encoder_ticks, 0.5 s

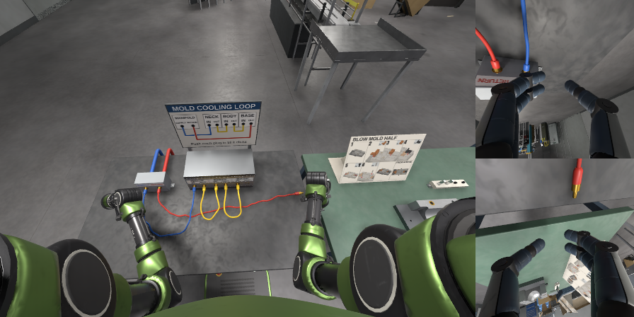R joints 21 -2 95 -29 -106 -22, 424 -439 107, 30 -35 -89, 95 12 27, 30, tips 0 -24 145, 12 23 147, -12 23 147. L joints 30 -6 103 -49 -61 -87, 450 532 173, 40 31 -86, -26 94 22, 30, tips 0 24 145, 12 -23 147, -12 -23 147. Torso joints 822. Base. Camera 104 -4 977, 57 -3 -82, -6 -100 0
2286,2024,3124,1722,845,1801,30,0,-24,145,12,23,147,-12,23,147,2394,1983,3214,1494,1356,1057,30,0,24,145,12,-23,147,-12,-23,147,822,0,0,2048

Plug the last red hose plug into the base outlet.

2226,2260,2751,1841,756,1806,30,0,-24,145,12,23,147,-12,23,147,2430,1899,3301,1386,1424,1170,30,0,24,145,12,-23,147,-12,-23,147,822,0,0,2048
